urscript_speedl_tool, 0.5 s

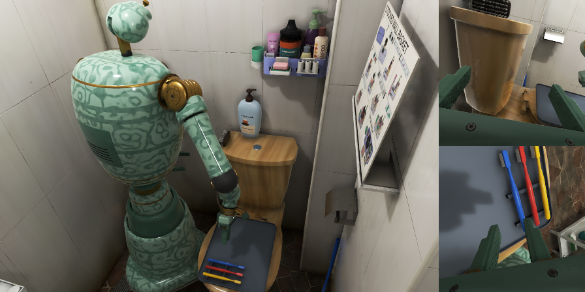R -55 1121 824, -15 88 -45, -30 -48 -83, 32. L -250 992 1219, 99 0 -12, -12 2 -99, 106. Base. Camera 1228, -4 60 80, 100 7 0

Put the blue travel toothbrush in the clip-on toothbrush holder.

speedl(in_tool([-0.009, 0.014, 0.066, -0.06, 0.03, -0.08]), a=5) # right
rq_move(181) # right
speedl(in_tool([0.000, 0.000, 0.000, 0.00, 0.00, 0.00]), a=5) # left
rq_move(9) # left
set_base([0.000, 0.000, 0.000])
